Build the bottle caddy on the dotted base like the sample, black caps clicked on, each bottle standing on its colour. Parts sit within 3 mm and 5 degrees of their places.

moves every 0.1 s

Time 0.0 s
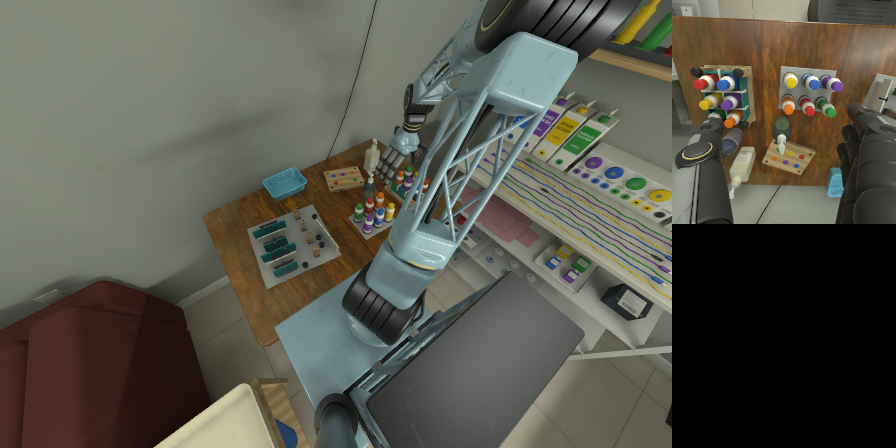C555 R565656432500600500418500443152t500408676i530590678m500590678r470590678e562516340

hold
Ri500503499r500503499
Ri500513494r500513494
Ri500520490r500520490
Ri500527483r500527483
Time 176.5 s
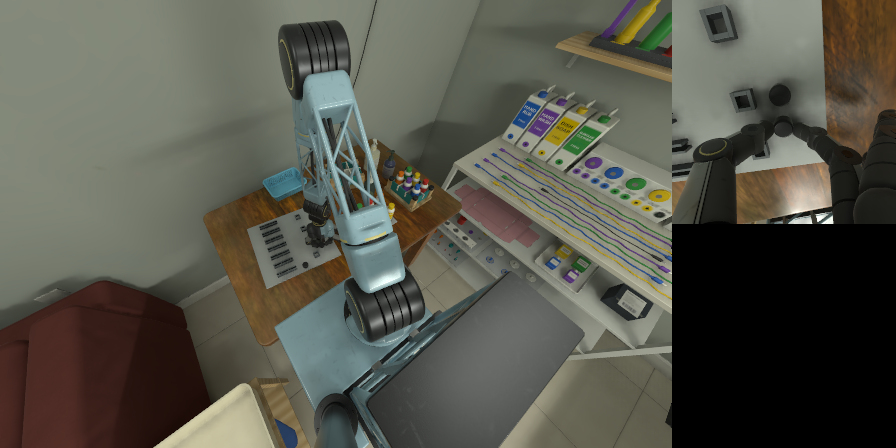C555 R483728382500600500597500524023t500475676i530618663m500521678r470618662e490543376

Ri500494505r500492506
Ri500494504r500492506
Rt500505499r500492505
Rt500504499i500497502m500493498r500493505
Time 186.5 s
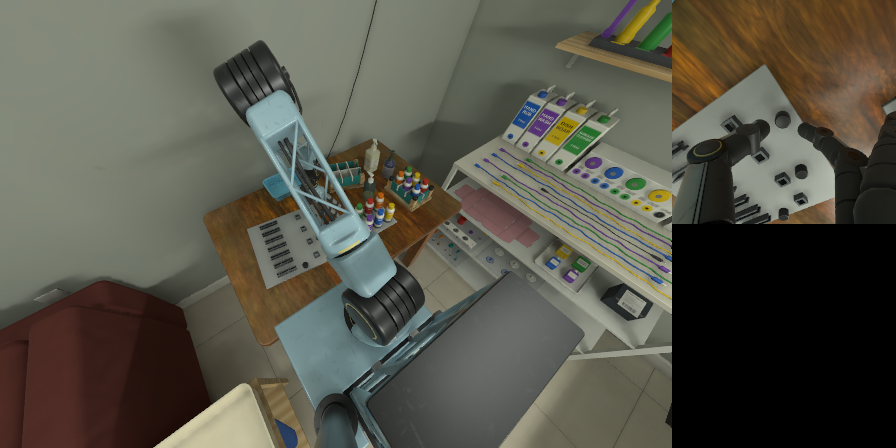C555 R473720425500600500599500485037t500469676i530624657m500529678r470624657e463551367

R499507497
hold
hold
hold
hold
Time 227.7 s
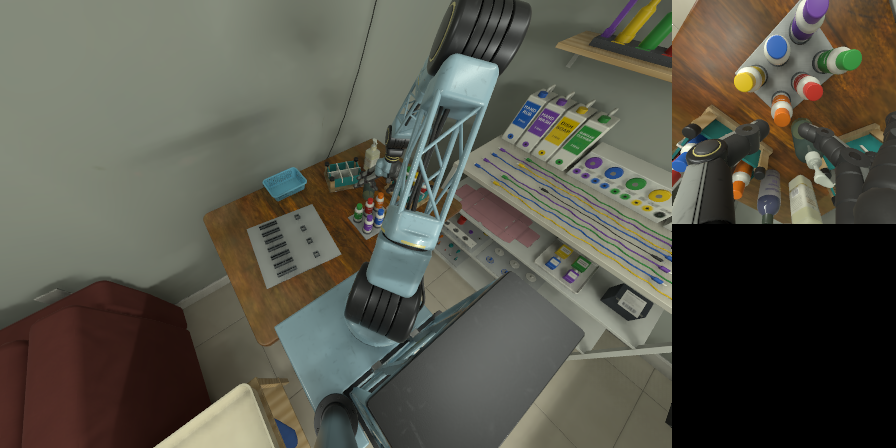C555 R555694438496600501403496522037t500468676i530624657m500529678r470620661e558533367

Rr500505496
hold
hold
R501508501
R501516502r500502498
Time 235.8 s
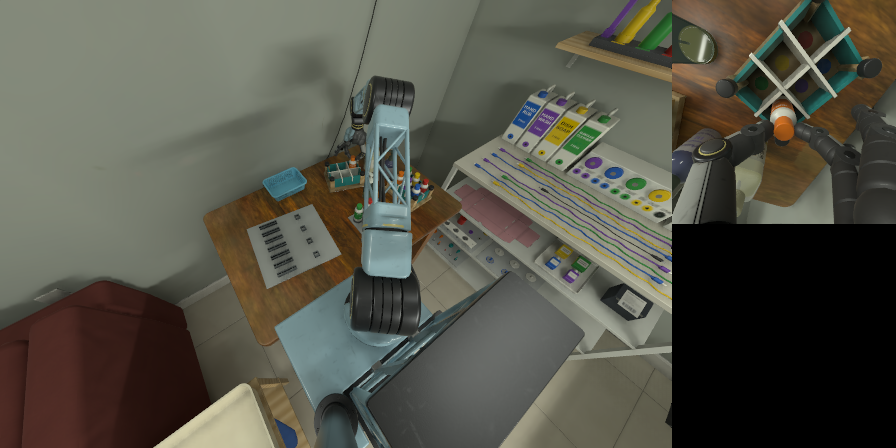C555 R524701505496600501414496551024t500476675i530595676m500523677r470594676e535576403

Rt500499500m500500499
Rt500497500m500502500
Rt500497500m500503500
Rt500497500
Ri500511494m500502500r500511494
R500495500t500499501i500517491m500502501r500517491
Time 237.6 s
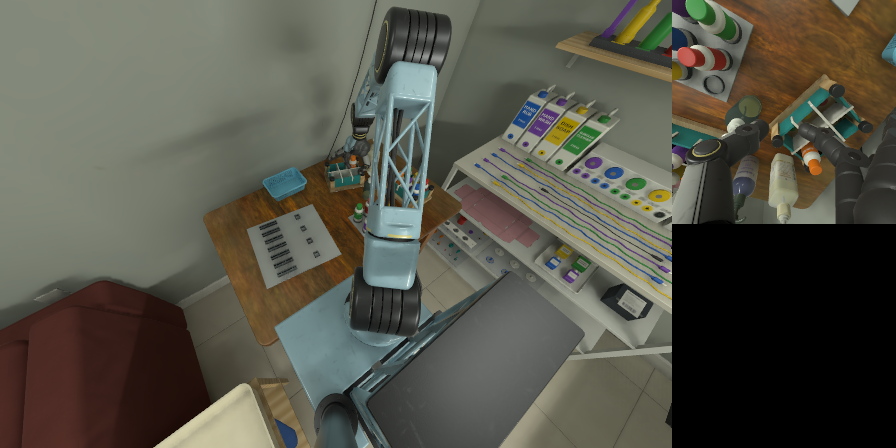C555 R524687464496600502416495554038t500468676i530625657m500529678r470624657e535540380

R517502447499502500500
R520504448
R523506450499501500500
R524508454499501500500
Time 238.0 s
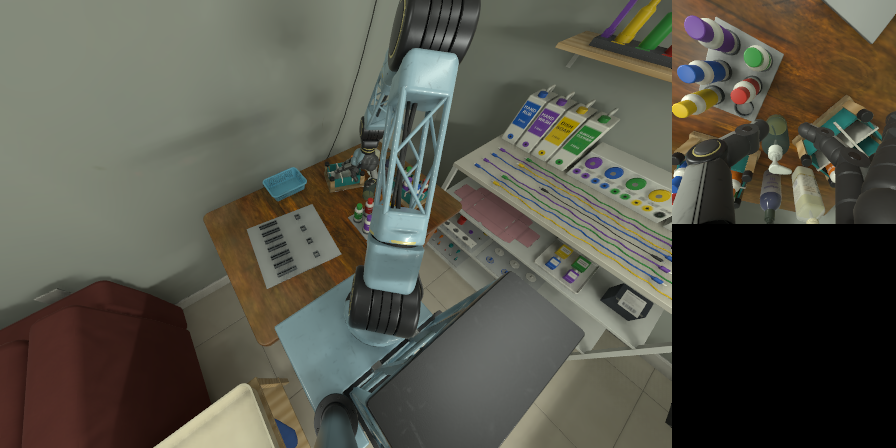C555 R532689444496600503417495556038t500468676i530625657m500529678r470624657e539531370

R524509461
R522511469499501499500
R519512476
R513512483500501500500
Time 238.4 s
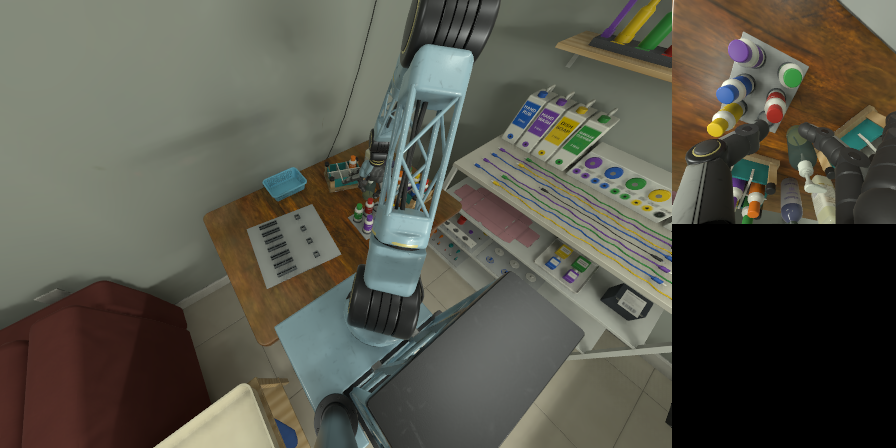C555 R540694432497600502418496557038t500468676i530625657m500529678r470624657e543528366

R509511491
R505507496
R501503500
hold
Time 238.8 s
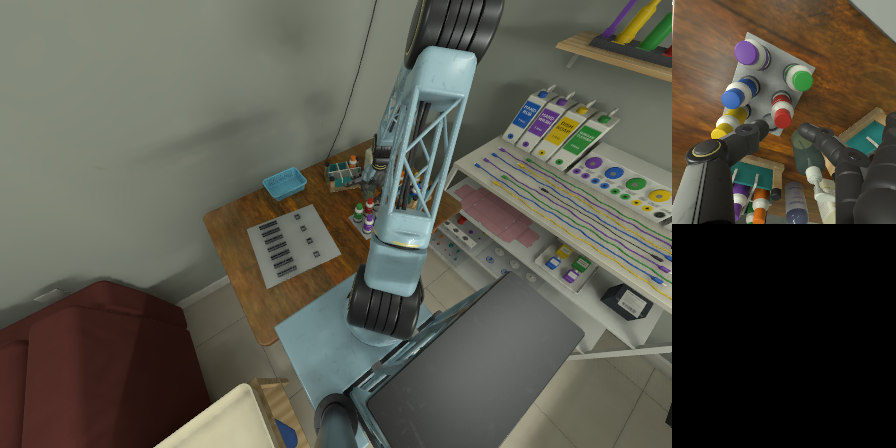C555 R542696430496600503418495557038t500468676i530625657m500529678r470624657e546529367

R500500500
hold
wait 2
R500506500
R500513500
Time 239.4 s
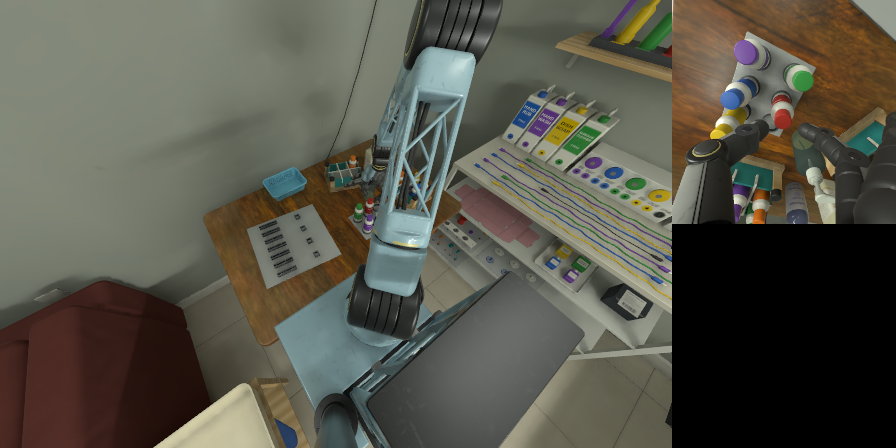C555 R542698430496600503418496557038t500468676i530625657m500529678r470624657e545529368

R500518499
R500517500
R499513500
R499509500
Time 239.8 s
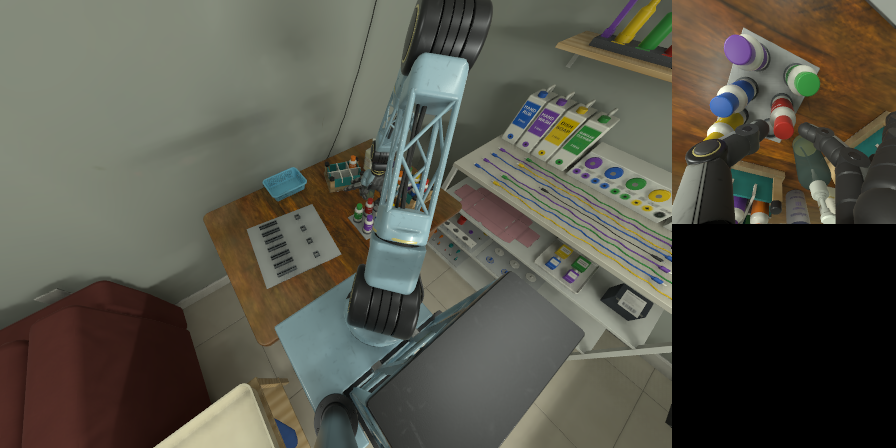C555 R542704430496600502418496557038t500468676i530625657m500529678r470624657e546533372

R500505500
hold
R500500500
Rt500501500m500498500
Rt500505500m500495500
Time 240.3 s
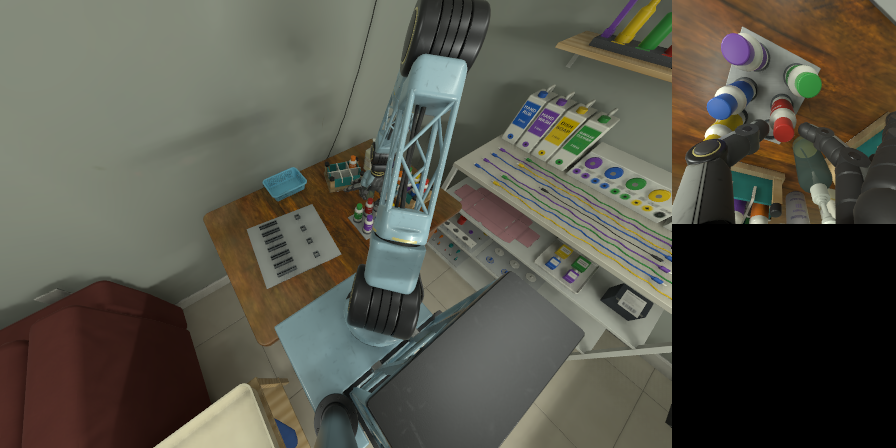C555 R542705430496600503418496557038t500468676i530625657m500529678r470624657e546534373

Rt500508500
Rt500505500m500495500
Rt500505500m500495500
Rt500501500m500499500
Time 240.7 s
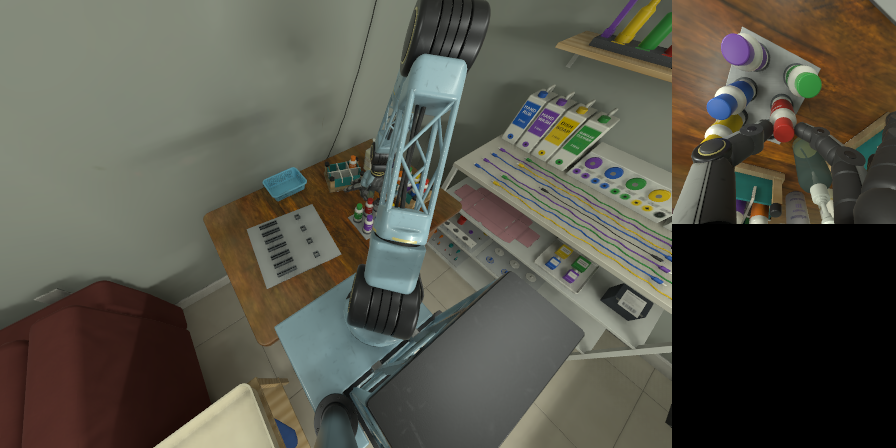C555 R542705430496600503418496557026t500474676i530625657m500523678r470624657e546534373

Rt500509497i500497502m500487495r500498502
Rt500522491i500493506m500467484r500493506
Rt500534483i500493506m500452471r500493506
Rt500535482i500492506m500451469r500492506
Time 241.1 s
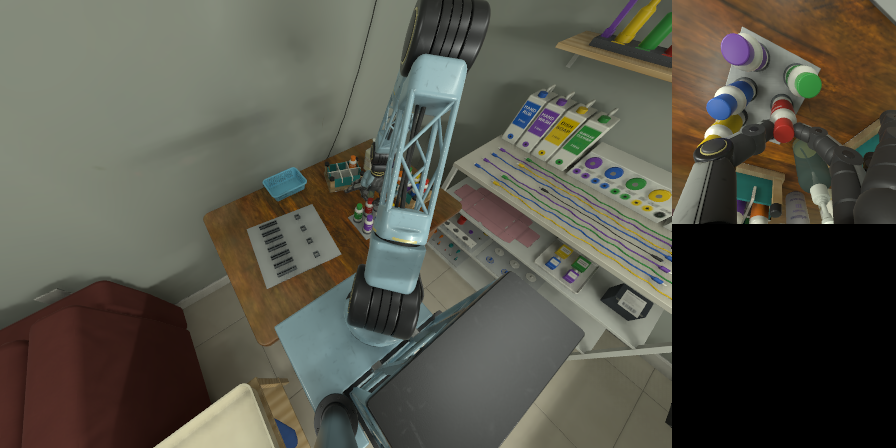C555 R542705430496600503418496557020t500477675i530619662m500520677r470619662e546534373

Ri500492506r500492506
Rt500533483i500492506m500452470r500492506
Rt500532484i500492505m500452471r500492505
Ri500492505m500453472r500492505
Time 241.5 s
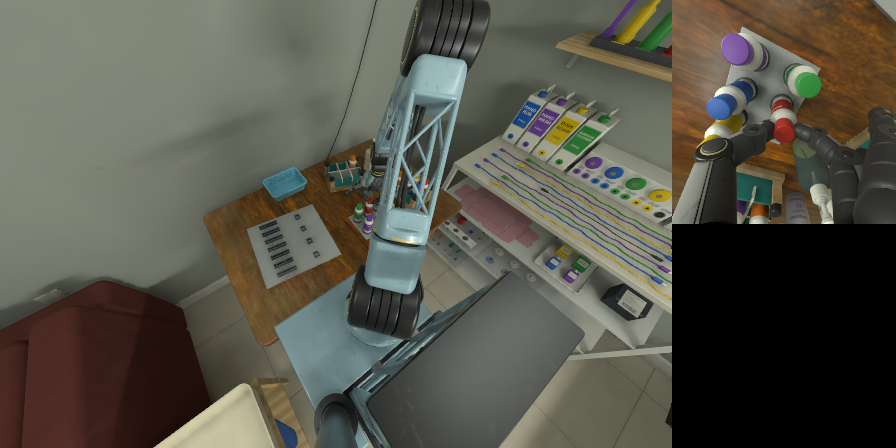C555 R542705430496600503418496557019t500478675i530609669m500520677r470610669e546534373

Ri500492505r500492505
Ri500492505r500492505
R500494500
R500485500
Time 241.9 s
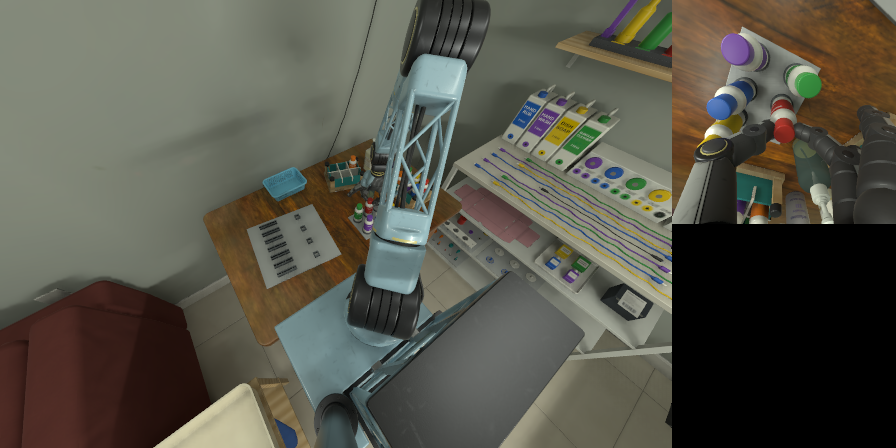C555 R542704430496600502418496557019t500478675i530600674m500520677r470600674e546534372

R495476505
R488470515
R479469527499499500500t500531485m500454473
R472470536499498500500
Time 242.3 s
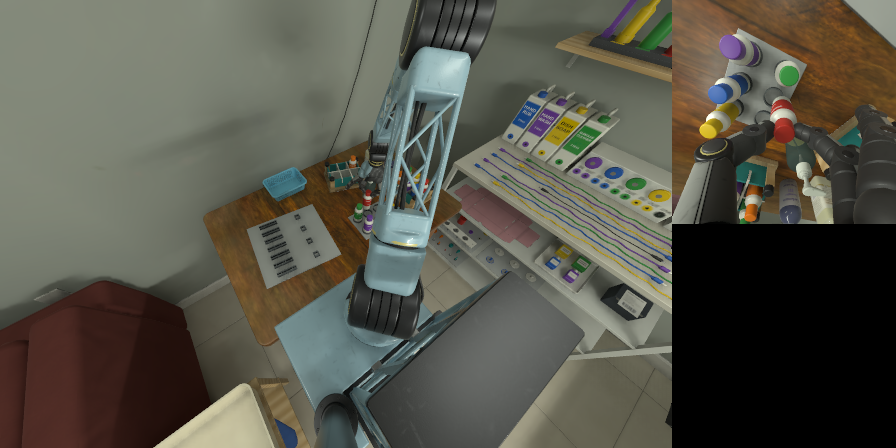C555 R537694435496600502418496557019t500478675i530599675m500520677r470599675e543529368

R468473541
R465475544500499500500
R464479545500498500500
R464482546
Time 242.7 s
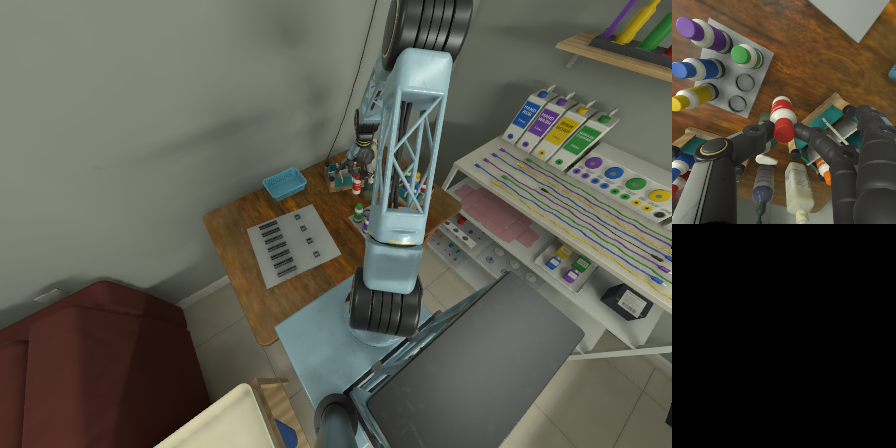C555 R524683453496600502417496555019t500478675i530599675m500520677r470599675e535531371

R464485546501498500500
R463487547501498500500
R464492545
R467498543500499500500
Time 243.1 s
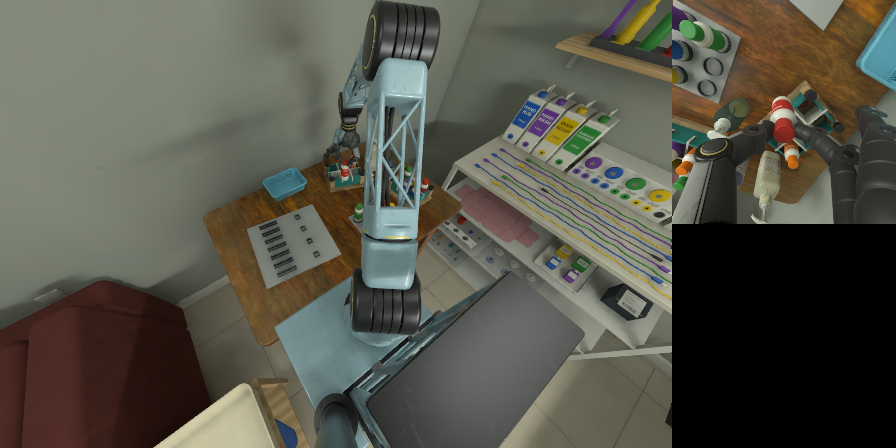C555 R509678471497600501415496553019t500478675i530599675m500520677r470599675e528539380

R472505536501499500500
R478511528501499500500
R486514518501499500500
R493513509
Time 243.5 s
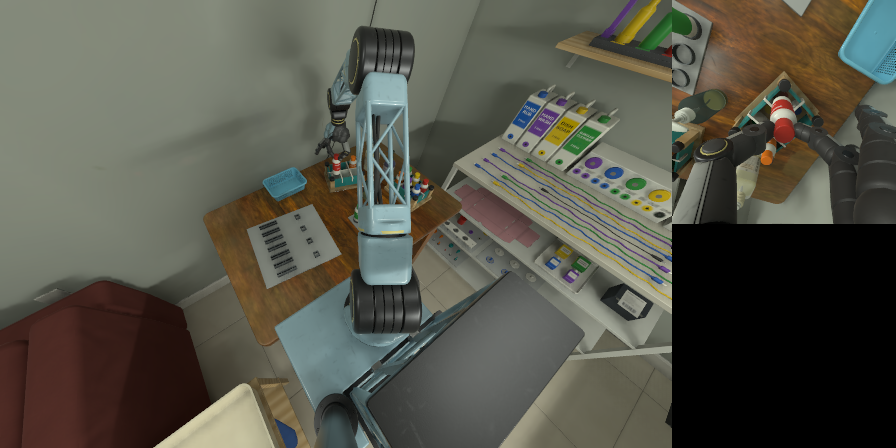C555 R500682483497600501414497552019t500478675i530599675m500520677r470599675e523549388

R498509503
R500504500
hold
hold
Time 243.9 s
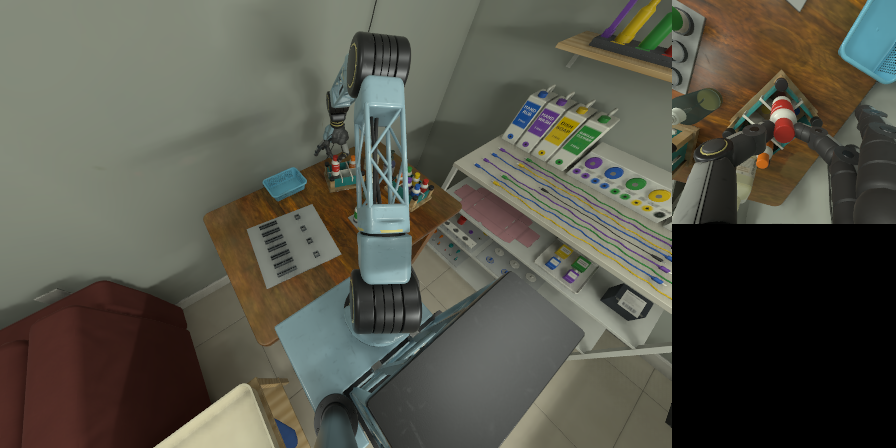C555 R499684484497600502414496551019t500478675i530599675m500520677r470599675e522551389

hold
R501508499500500501500
R502517499
R502525499500500501500
R501526499500500501500
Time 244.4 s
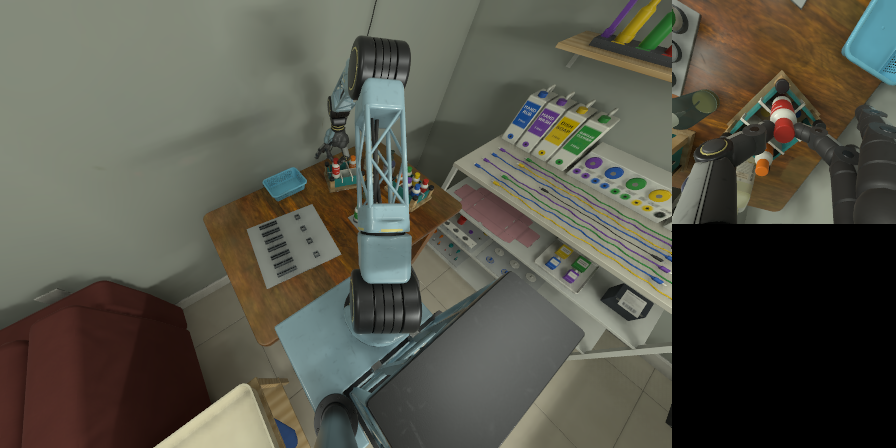C555 R500690483496600502414495551019t500478675i530599675m500520677r470599675e523553391

R500526499
R500526499
R500520500
R500515499
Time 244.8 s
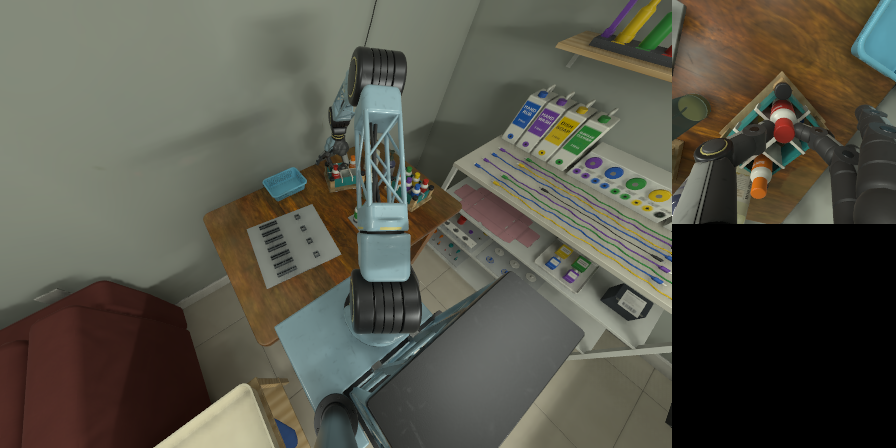C555 R500701483495600501414495551019t500478675i530599675m500520677r470599675e523559394

hold
R500502500
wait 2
R500501500t500524489m500464482
Rt500508497m500487495
Rt500499500m500499500
Rm500500501
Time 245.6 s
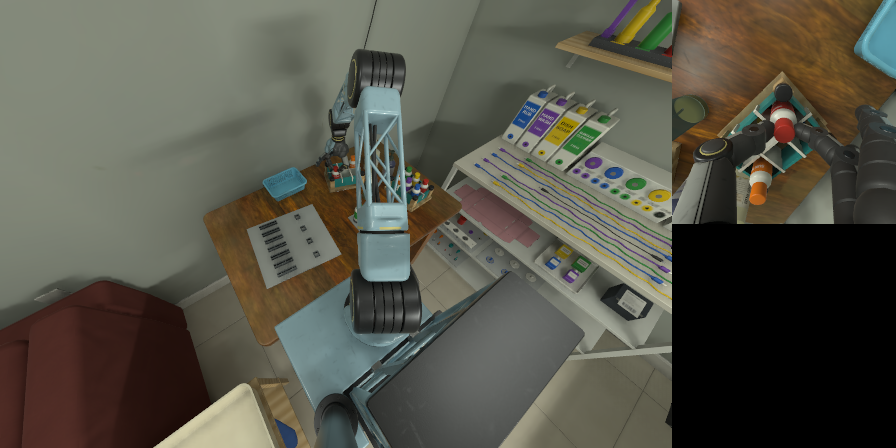C555 R500702483495600502414495551022t500476675i530599675m500522677r470599675e523560395

Rt500499500m500500499
Rm500500499
Rt500497500m500502499
hold
R500498500t500497500m500502500
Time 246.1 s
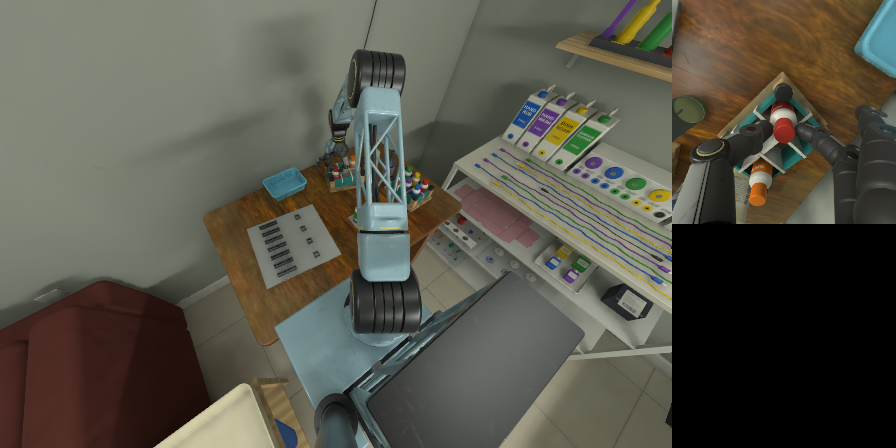C555 R500702483495600502414495551028t500473675i530599675m500524677r470599675e523560395

R500491500t500499500i500505497r500505497
R500483499t500497501i500514491m500503501r500514491
R502477496t500496501i500515490m500504501r500515491
R504475491i500515489m500504501r500515490
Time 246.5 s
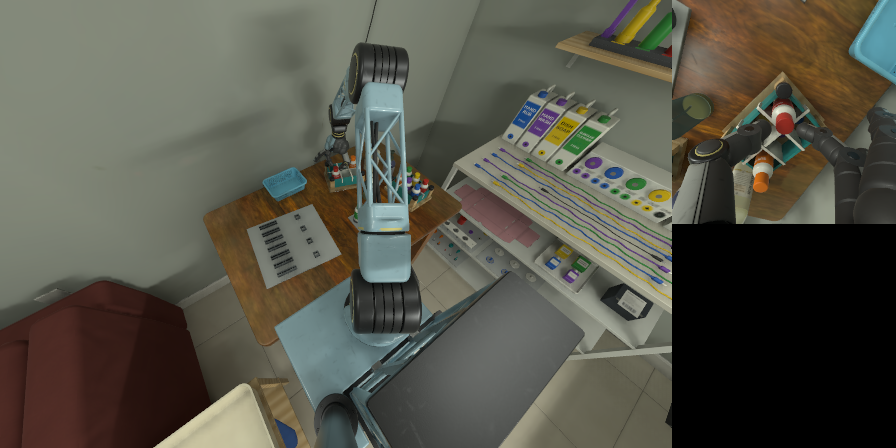C555 R500696482495600502414495551034t500470676i530612667m500528677r470613666e523556393

R510478478500501500500i500513490r500512490
R515481465i500510493
R520487455499502499500t500499500i500506495r500505496
R522490452r500508493
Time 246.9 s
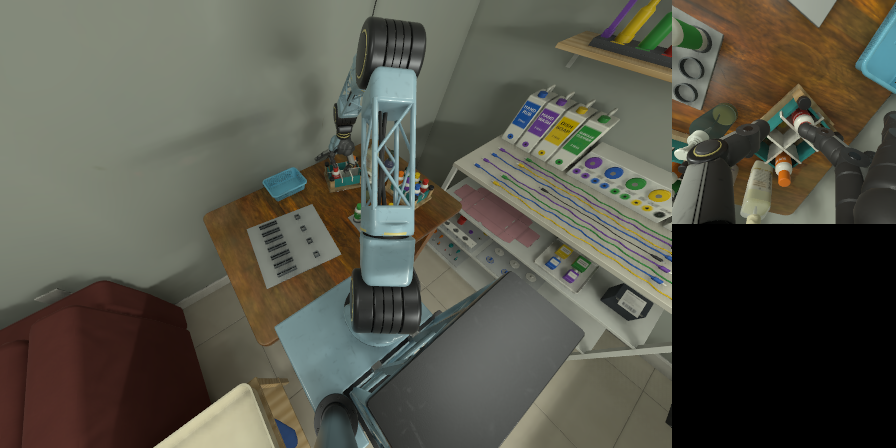C555 R507689469496600502415495553037t500469676i530623658m500529678r470619662e526544384

R523495450499502500500t500499500
R523496449i500501499r500504496
R523499449500501500500
R522501450500501499500
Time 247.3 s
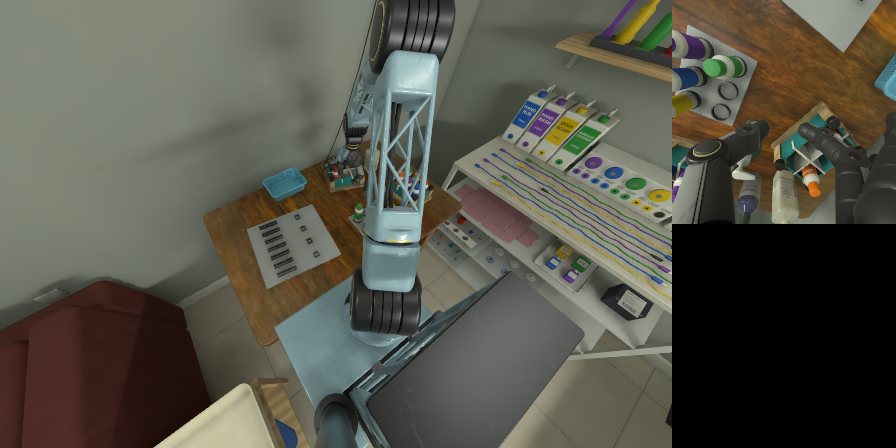C555 R516688448495600503416495554038t500468676i530624657m500529678r470625657e531532373

R522504451499502499500
R522505452
R520508456499502500500
R517510462
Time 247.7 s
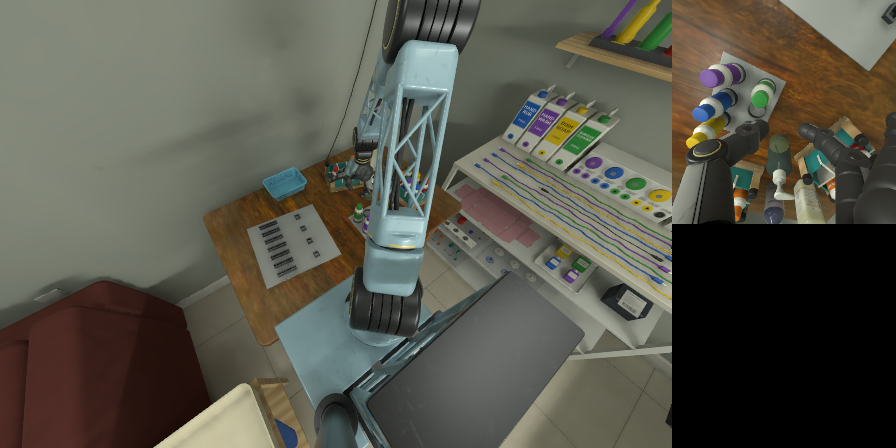C555 R524690430496600503418495557038t500468676i530624657m500529678r470625656e535525365

R513511470
R510513478
R506512486499501499500
R503510493
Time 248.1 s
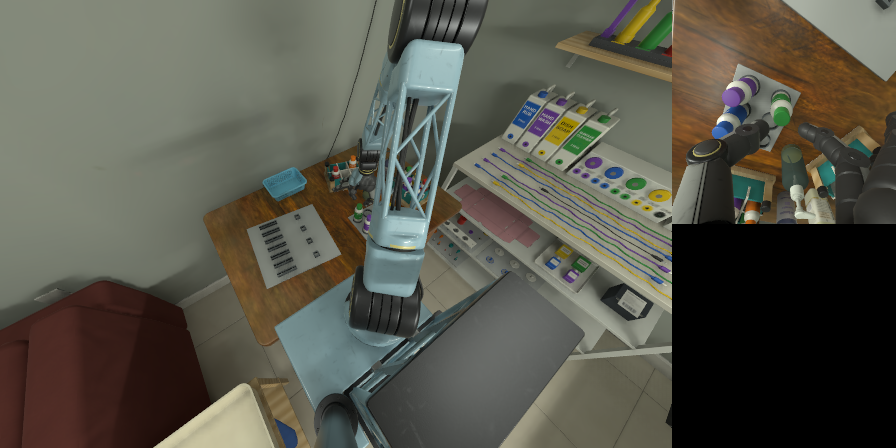C555 R528695421497600502418496557038t500468676i530624657m500529678r470625656e537525364

R501506498
hold
hold
hold
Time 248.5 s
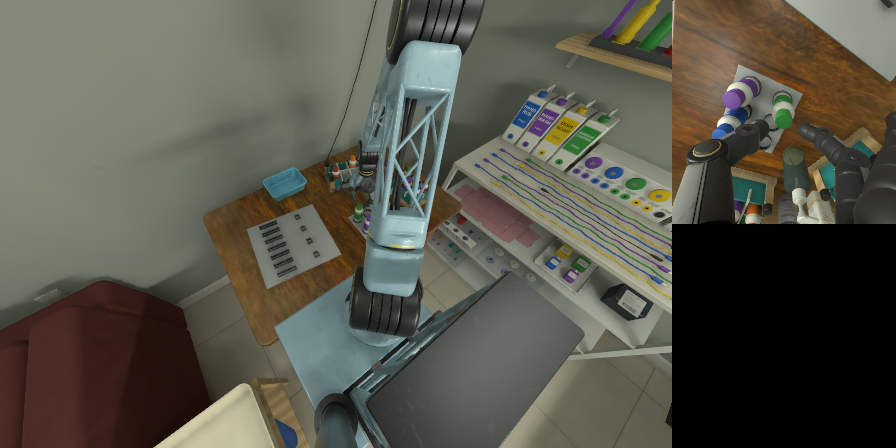C555 R528696421497600502418496558038t500468676i530624657m500529678r470625656e537526365

hold
hold
R500506500
R499513500
R499518500
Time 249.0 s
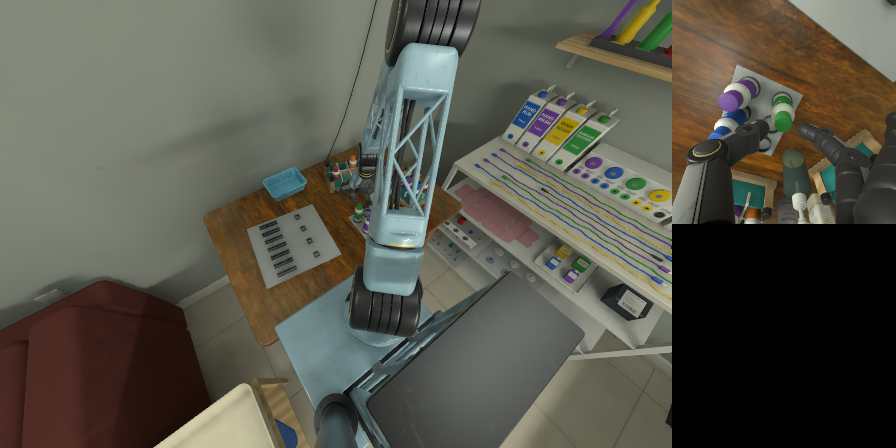C555 R528700421497600502418496558038t500468676i530624657m500529678r470625656e536527366

R500517500
R501513499
R501509500
hold
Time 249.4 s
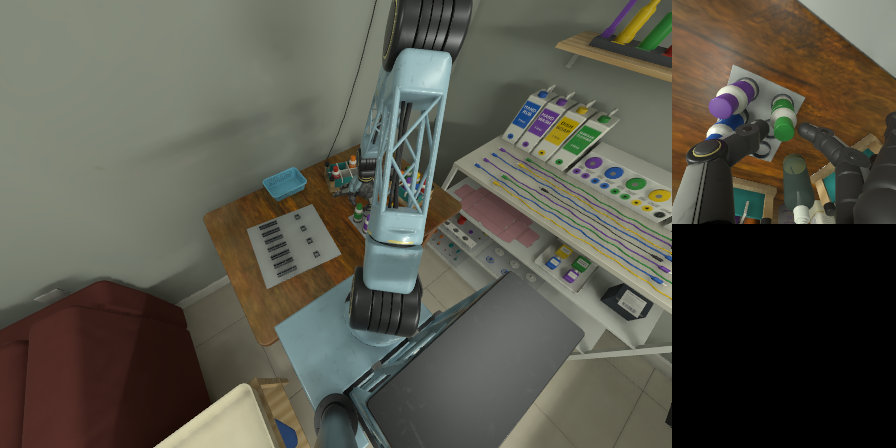C555 R528705421497600502418496558038t500468676i530624657m500529678r470625656e536531371

R500502500
hold
Rt500503500m500497500
Rt500505500m500496500
Rm500496500
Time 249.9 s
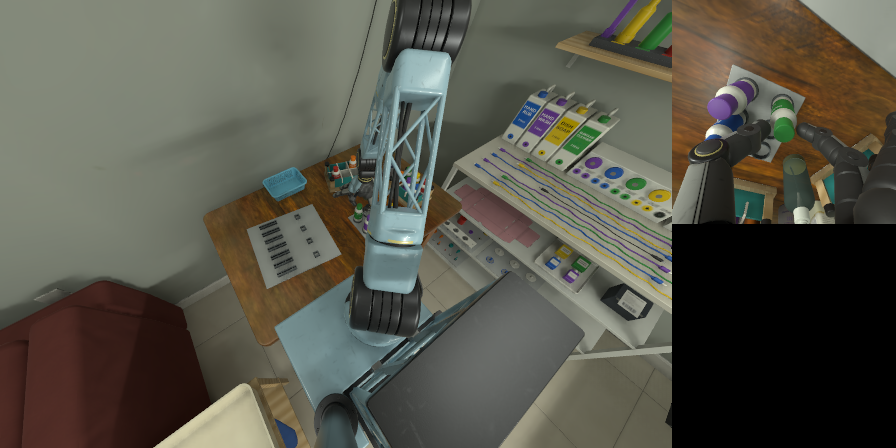C555 R528705421497600502418496558032t500471676i530624657m500526678r470625656e536531371

Rt500505500m500496500
Rt500505500m500496500
Rt500505500m500496500
Rt500503499i500500501m500495499r500499501
Rt500516494i500496504m500475490r500495505
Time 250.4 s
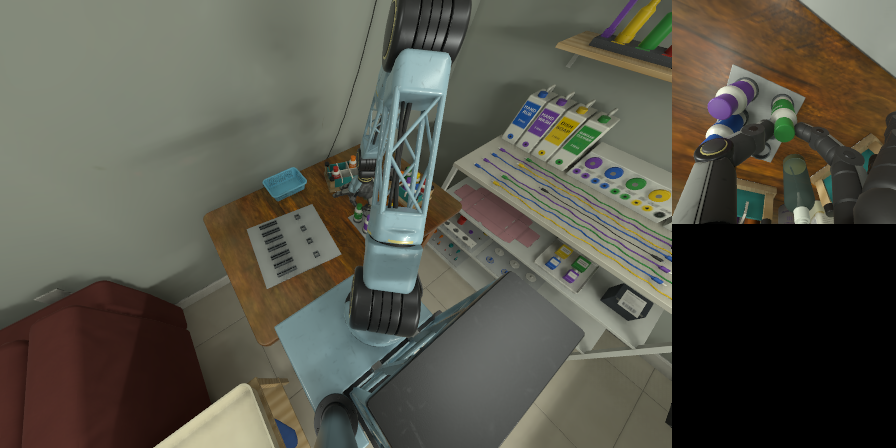C555 R528705421497600502418496558024t500476676i530625657m500523678r470625657e536531371

Rt500528487i500493506m500458477r500493506
Rt500532484i500493506m500454472r500493506
Rt500531485i500492506m500456474r500492506
Rt500529486i500492506m500457476r500492506
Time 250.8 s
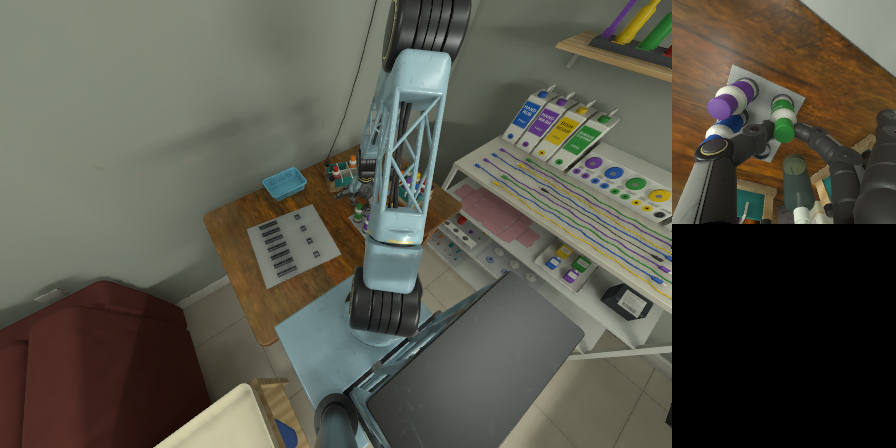C555 R528705421497600502418496558019t500478675i530617663m500520677r470617664e536531371

Rt500528487i500492506m500458477r500492506
Ri500492505r500492505
Ri500492505m500459478r500492505
R500498500t500527488i500492504r500493504
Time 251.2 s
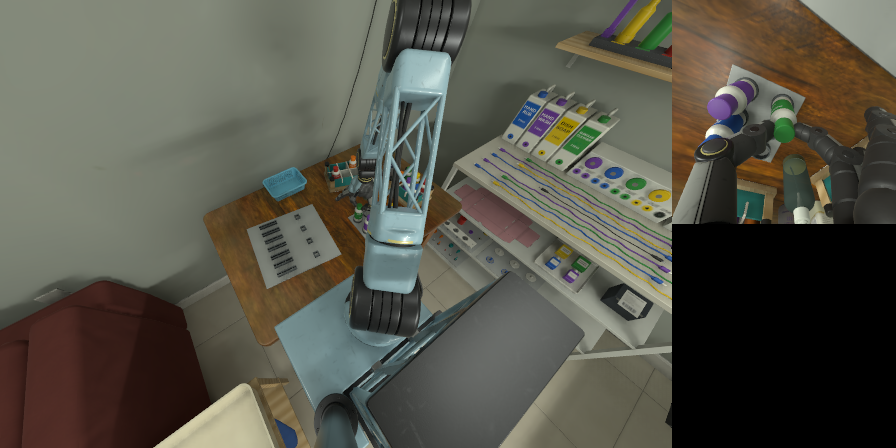C555 R528705421497600502418496558019t500478675i530607670m500520677r470607671e536531371

R500491500i500492504r500493504
R499483501
R495477507i500493503m500460479r500496502
R490475517500499500500r500497501
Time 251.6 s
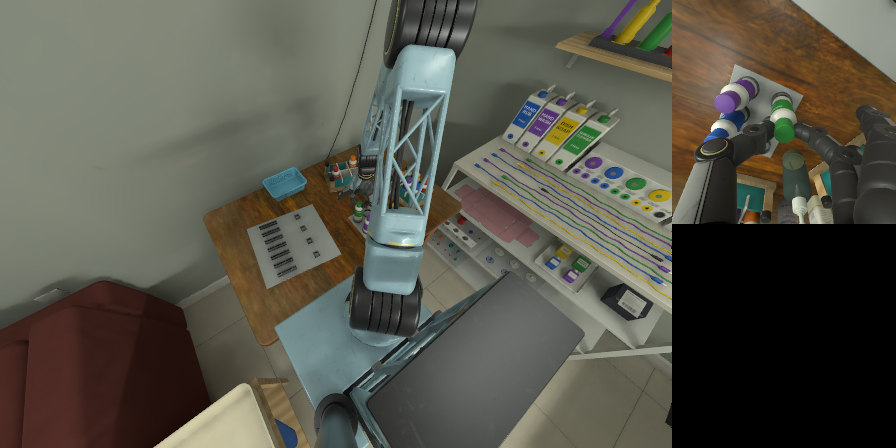C555 R528699422497600502418496558019t500478675i530598675m500520677r470600674e536528368

R484475531r500497501
R481477540500499500500t500526488r500497501
R482479547500499500500r500497501
R486481550500498500500
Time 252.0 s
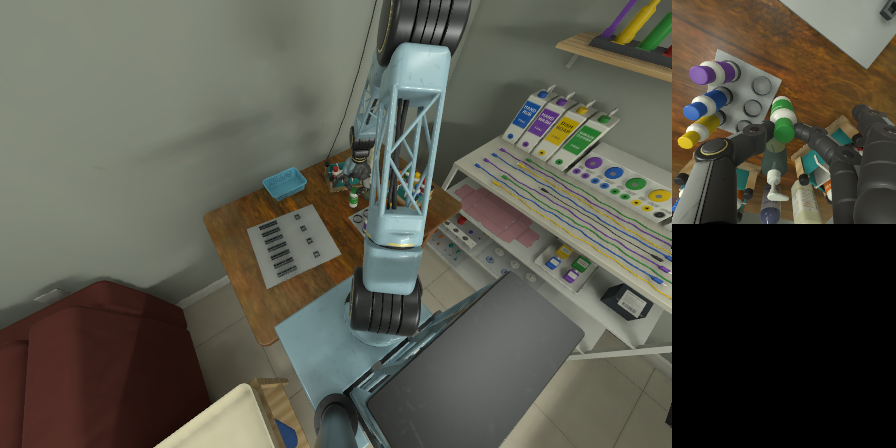C555 R521690437497600502417496556019t500478675i530595676m500520677r470596676e533528368

R491483552
R494485554500498500500
R498487554
R502488555501498500500
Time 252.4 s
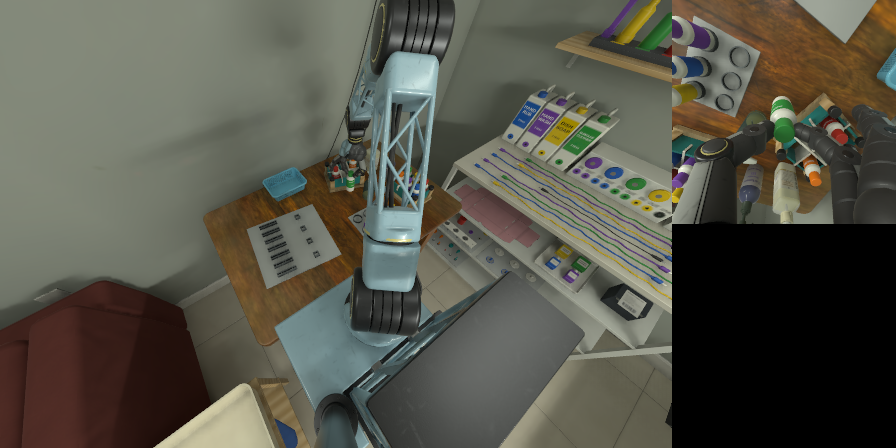C555 R518684458497600501416497554019t500478675i530595676m500520677r470595676e532534375

R508490554
R512493552501498500500
R514497547
R515500541
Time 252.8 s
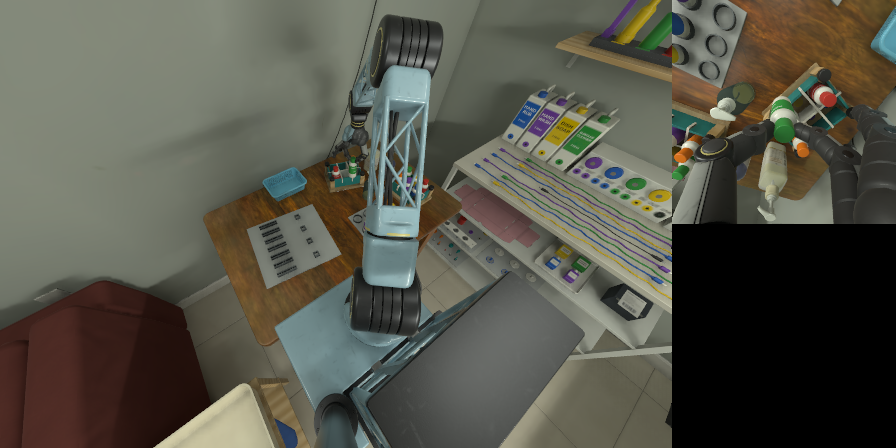C555 R522681479497600501415497552019t500478675i530595676m500520677r470595676e534545384

R514503533501499500500
R513506525
R509508515
R505508507
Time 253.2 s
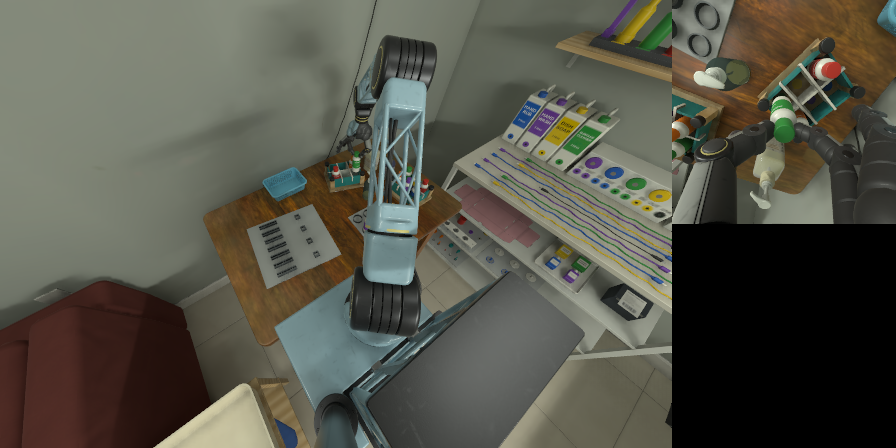C555 R527683489497600501414497551019t500478675i530595676m500520677r470595676e536553390

R502505502
hold
hold
hold
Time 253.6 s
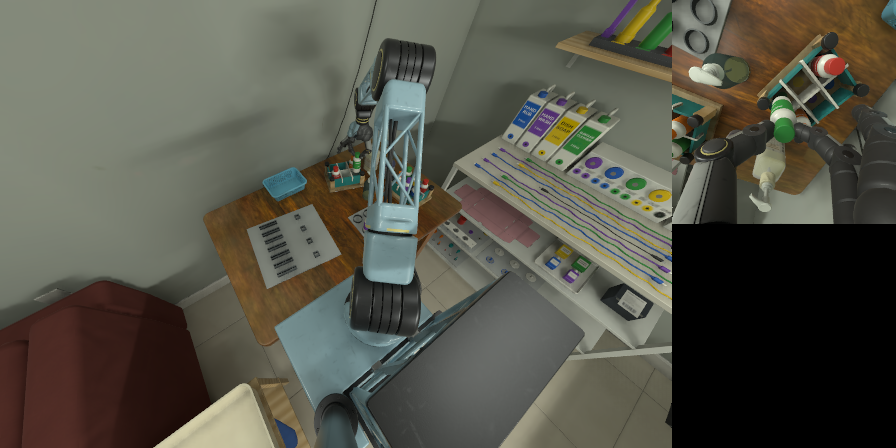C555 R528684490497600502414496551019t500478675i530595676m500520677r470595676e537554391

hold
hold
R500508501500500501500
R500516502499500501500
R500525501499500501500
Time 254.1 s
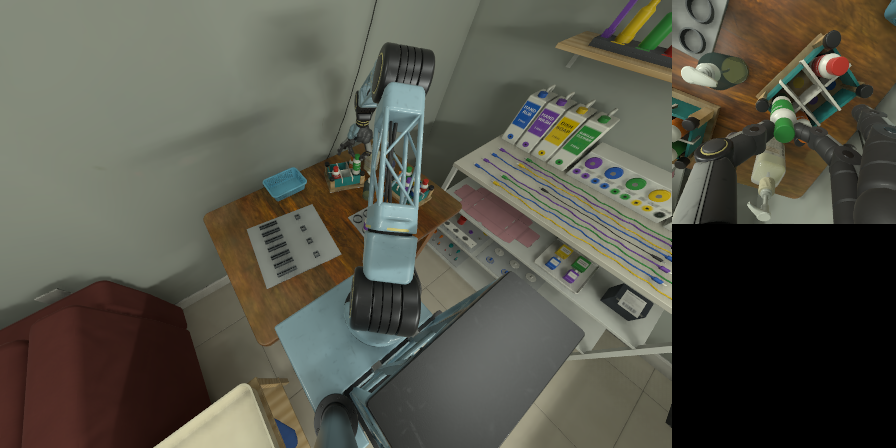C555 R528689491496600501414496551019t500478675i530595676m500520677r470595676e537556392

R499526501
R499527499
R500525500
R500521499
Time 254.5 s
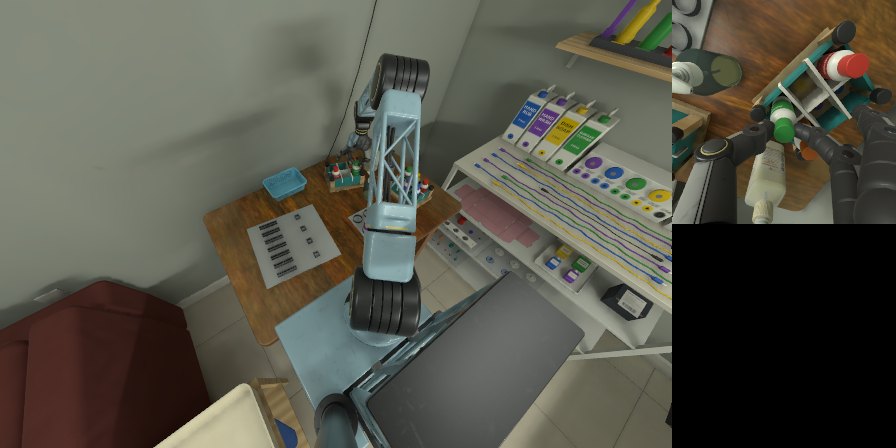C555 R528700491496600501414496551019t500478675i530595676m500520677r470595676e537562396

R500514499
R500506499
hold
R500501500
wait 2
Rt500514495m500478491
Rt500499500m500499500
Rm500501500
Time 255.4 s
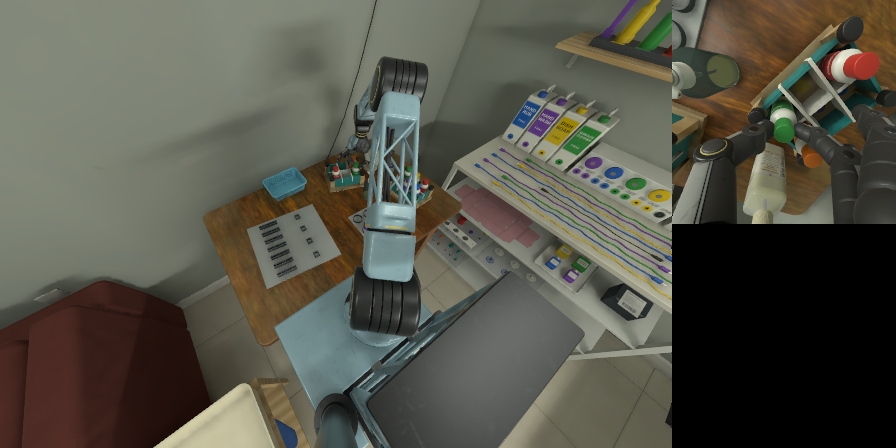C555 R528702491496600501414496551022t500476675i530595676m500522677r470595676e537564397

hold
Rt500500499
Rt500499500m500500499
Rt500497500m500503500
Rt500496500
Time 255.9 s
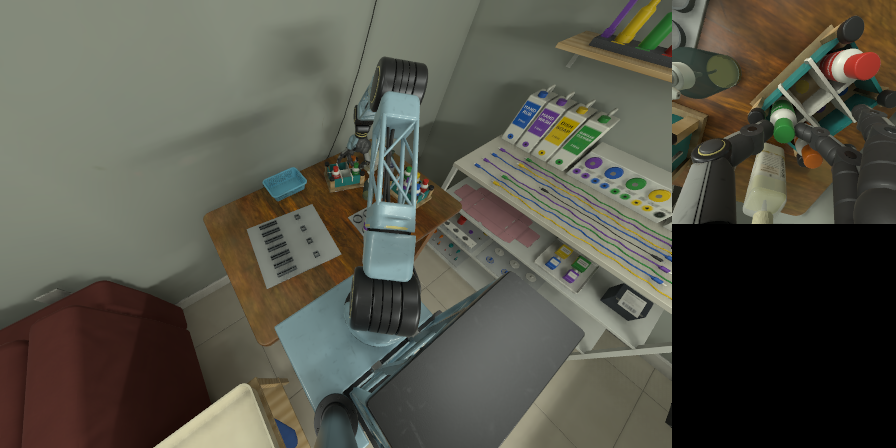C555 R528702491496600501414496551026t500475675i530595676m500524677r470595676e537564397

hold
Ri500511494r500511494
R500495500t500499501i500520489m500502501r500517491
R500486500t500499501i500520488r500517490
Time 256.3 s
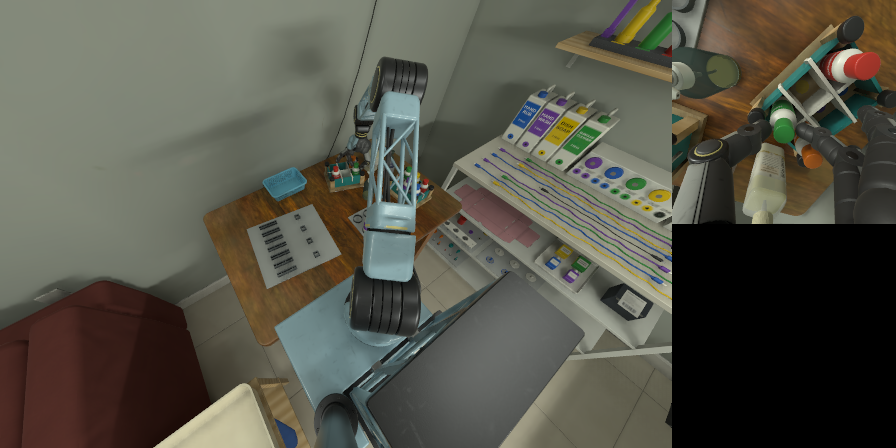C555 R528702491496600501414496551031t500471675i530605671m500526678r470604671e537564397

R501474498t500497501i500514490m500504501r500515490
R504464493i500511492m500503500r500513490
R510461483500501500500i500508494r500510493
R516464470i500505496r500507495
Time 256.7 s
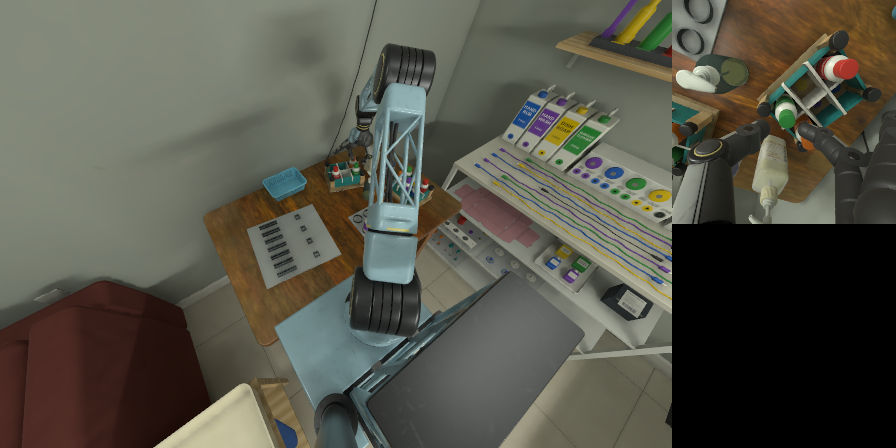C555 R529690488496600502415496552037t500469676i530623658m500529678r470621660e538555391

R522473460
R526480454499501500500i500503497
R527488452499502500500e517468469
R527493451r500501499
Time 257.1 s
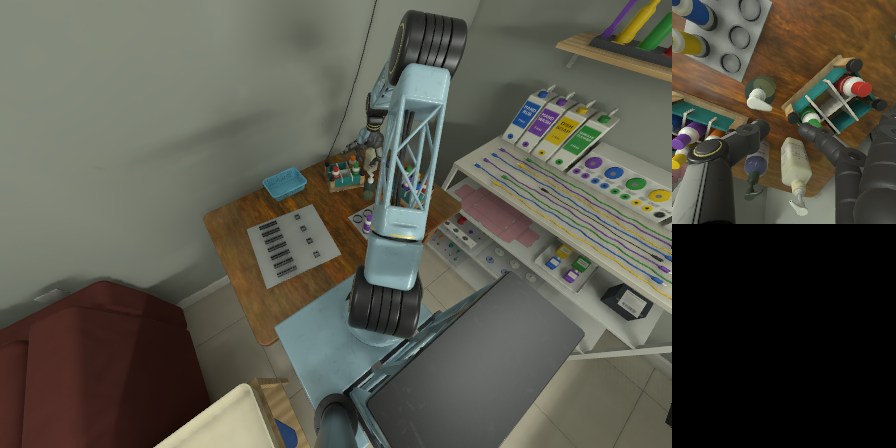C555 R539681471496600502415495553037t500469676i530622659m500529678r470623658e544540379

R528497451500502500500
R527501451r500502498
R527504450
R527507451499501500500
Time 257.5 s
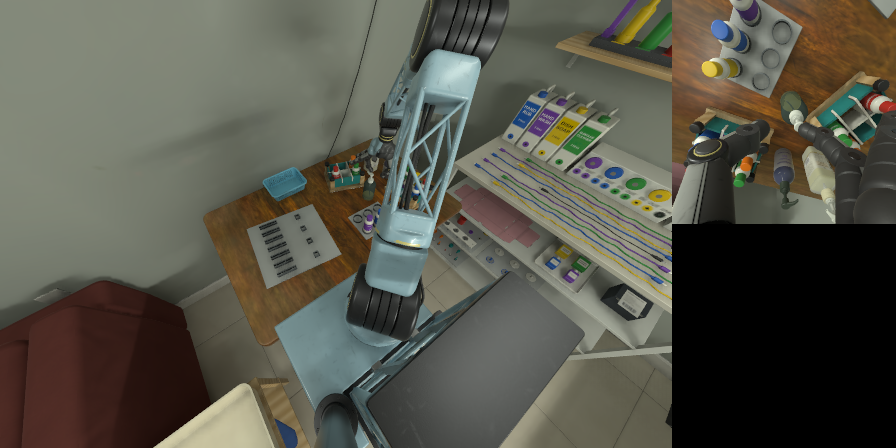C555 R550681451496600503416495555037t500469676i530622659m500529678r470623659e550530367

R527509452499502499500
R526513453
R524516456499501500500
R522519461499501500500
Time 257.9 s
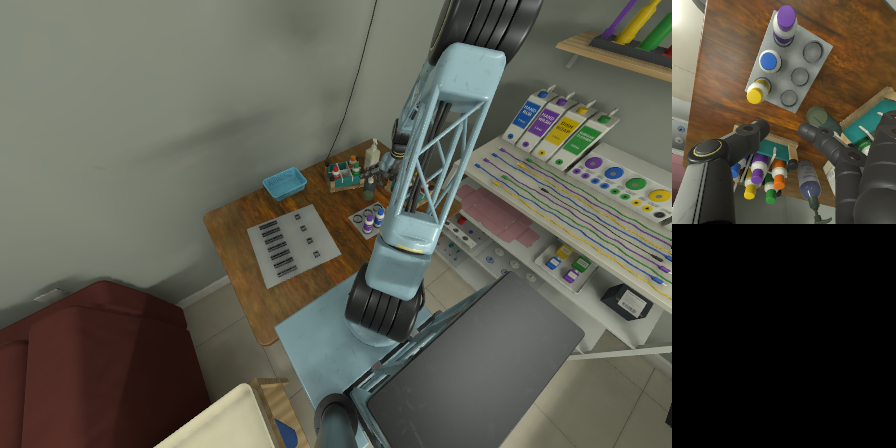C555 R560686432496600503417496556037t500469676i530622659m500529678r470623659e555525360

R517520469
R511521478
R507518486500501500500
R504514493
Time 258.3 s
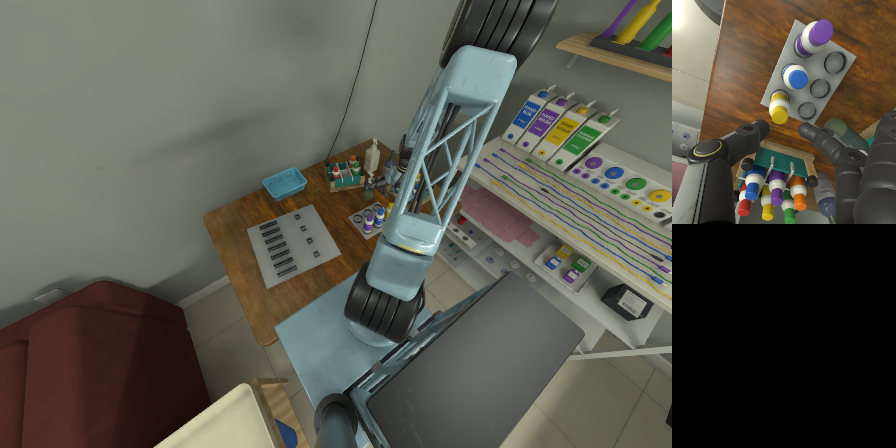C555 R566694422496600502418496557037t500469676i530622659m500529678r470623659e559527360

R501509497
hold
hold
hold
